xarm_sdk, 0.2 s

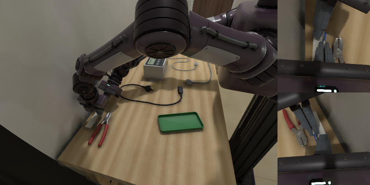R 613 275 828, 17 80 -58, 98 -21 1, 0. L 593 310 831, 10 -25 -96, -99 -10 -8, 2. Base. Camera 208 664 1312, 35 -70 -62, -91 -41 -6
right.set_servo_cartesian([612.8, 275.1, 827.7, 179.4, -54.7, 78.5])
right.set_gripper_position(0)
left.set_servo_cartesian([593.0, 310.0, 830.6, -175.5, -15.0, -85.1])
left.set_gripper_position(16)
base.move(0.0, 0.0, 0.0)

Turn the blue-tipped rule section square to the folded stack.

right.set_servo_cartesian([612.0, 272.7, 811.8, 180.1, -52.7, 77.6])
right.set_gripper_position(1)
left.set_servo_cartesian([596.2, 311.6, 831.5, -175.3, -16.1, -85.7])
left.set_gripper_position(14)
base.move(0.1, 0.0, 0.0)
